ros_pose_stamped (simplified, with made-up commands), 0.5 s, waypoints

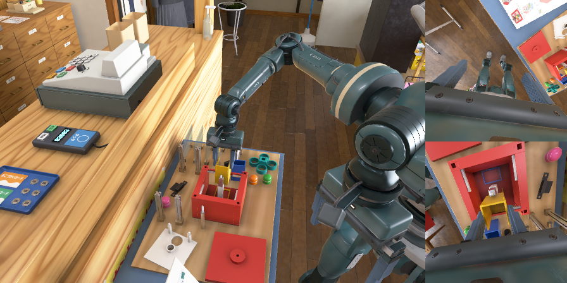R 340 -434 171, 7 8 -99, 79 -61 0, 43. L 406 94 448, 0 0 -100, 0 -100 0, 110. Base. Camera 717 275 876, -34 -72 -61, -91 42 1
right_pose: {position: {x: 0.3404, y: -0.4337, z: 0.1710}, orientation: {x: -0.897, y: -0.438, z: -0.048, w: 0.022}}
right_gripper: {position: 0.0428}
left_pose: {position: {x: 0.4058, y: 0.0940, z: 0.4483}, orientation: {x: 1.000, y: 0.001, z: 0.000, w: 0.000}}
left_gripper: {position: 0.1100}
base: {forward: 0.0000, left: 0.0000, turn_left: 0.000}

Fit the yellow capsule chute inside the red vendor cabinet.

right_pose: {position: {x: 0.3420, y: -0.4338, z: 0.1272}, orientation: {x: -0.897, y: -0.438, z: -0.043, w: 0.035}}
right_gripper: {position: 0.0329}
base: {forward: 0.0000, left: -0.0001, turn_left: 0.000}
